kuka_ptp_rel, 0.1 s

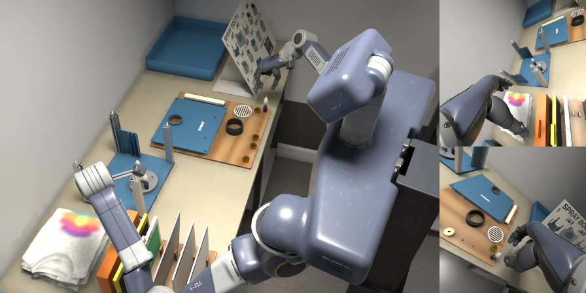R joints 78 62 -55 49 77 -72 -56, 468 -608 945, 0 1 -100, 98 21 0, 29, tips 15 25 124, 24 69 125, 7 69 126, -10 40 66, -21 39 59. L joints 41 65 -53 85 65 -84 -12, 571 187 1082, 0 0 -100, -77 63 0, 96, tips 15 12 123, 21 -106 124, 4 -106 125, -13 -107 122, -28 -104 102. Torso joints 647. Base. Camera -48 700 2055, 34 -61 -72, -88 -48 0

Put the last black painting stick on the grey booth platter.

R: PTP_REL {A1 -0.37, A2 -0.74, A3 0.19, A4 -1.25, A5 -0.13, A6 0.86, A7 -1.32}
R: GRIP(29.0)
